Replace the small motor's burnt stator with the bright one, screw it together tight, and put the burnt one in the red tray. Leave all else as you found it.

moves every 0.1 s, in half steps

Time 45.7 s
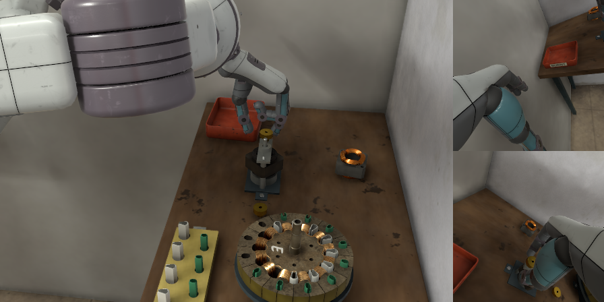C534 R520636472500600500599500487017t521533654i523586655m508554593e480550365 L434630527499600500411499455119t521514652i530370654m506370654e352666494

R555500501i500495499
R539500474i500499500
R500502463
R492500456i500501500
R502500455t497502499
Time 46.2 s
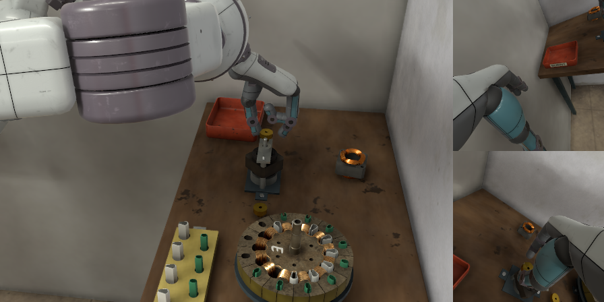C534 R525636467500600500599500487019t523529654i523583655m508554593e480551361 L434630527499600500411499455119t521514652i530370654m506370654e352666494

R478500473e500492472
R448502496t499505499e499486493
R461500523e499494518
R499496538t501501500e499500535
R506498548
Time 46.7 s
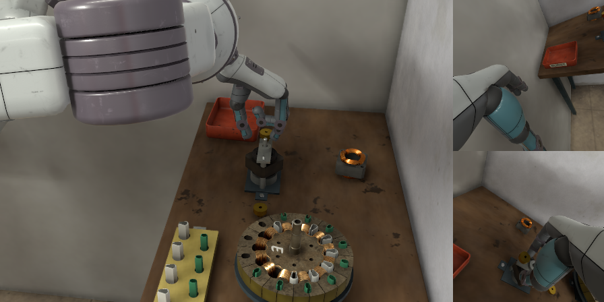C534 R519636465501600500599499486018t521533653i522587655m508554593e480550360 L434629527499600500411499455119t521514652i530370654m506370654e351666493

R496500547t501499500i501495499
R522500527
R554500499i500496499
R541500476i500499500
R502500463i500501500
